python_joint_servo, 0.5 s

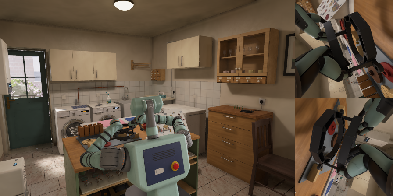R joints 97 58 -59 114 69 -95 35, 614 -119 1045, 66 -47 -58, 59 81 1, 12, tips 14 27 104, 19 50 105, 4 53 105. L joints 75 30 -30 109 51 -91 0, 630 31 1041, 84 22 -49, -30 95 -9, 14, tips 12 -24 104, 18 -48 105, 3 -53 105. Torso joints 153. Base. Camera -726 481 1474, 87 -48 -12, -49 -87 -1
right.servo_j([1.691, 1.006, -1.028, 1.994, 1.211, -1.654, 0.608])
right.gripper.move(0.012)
right.move_thumb(0.014, 0.027, 0.104)
right.move_index(0.019, 0.050, 0.105)
right.move_middle(0.004, 0.053, 0.105)
left.servo_j([1.308, 0.531, -0.531, 1.904, 0.893, -1.590, 0.004])
left.gripper.move(0.014)
left.move_thumb(0.012, -0.024, 0.104)
left.move_index(0.018, -0.048, 0.105)
left.move_middle(0.003, -0.053, 0.105)
torso.move(0.153)
base.move(0.000, 0.000, 0.000)

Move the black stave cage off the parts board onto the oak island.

right.servo_j([1.690, 1.002, -1.030, 1.985, 1.209, -1.652, 0.603])
right.gripper.move(0.000)
right.move_thumb(0.015, 0.051, 0.093)
right.move_index(0.017, 0.034, 0.098)
right.move_middle(0.004, 0.045, 0.101)
left.servo_j([1.305, 0.532, -0.530, 1.901, 0.887, -1.579, -0.002])
left.gripper.move(0.000)
left.move_thumb(0.018, -0.047, 0.095)
left.move_index(0.017, -0.034, 0.099)
left.move_middle(0.004, -0.041, 0.100)
base.move(-0.036, 0.001, 0.018)
